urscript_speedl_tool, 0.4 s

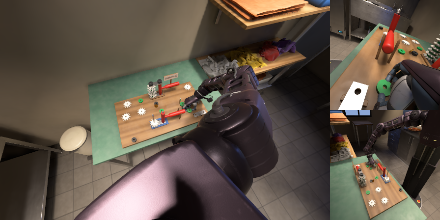R 158 692 364, 4 94 -34, -99 0 -10, 16, tips 14 19 90, 14 57 91, 5 37 60, -8 34 53, -18 33 49. Base. Head -39 62. Camera 711, 0 88 47, 100 0 0

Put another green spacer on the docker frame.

speedl(in_tool([0.013, 0.001, -0.035, 0.00, 0.00, 0.00]), a=5)
rq_move(254)
set_thumb([0.000, 0.004, -0.001])
set_index([0.000, -0.003, -0.001])
set_middle([0.000, 0.000, -0.008])
set_ring([0.000, -0.001, -0.007])
set_little([0.000, 0.000, -0.006])
set_base([0.000, 0.000, 0.000])
set_head([0.00, 0.00])
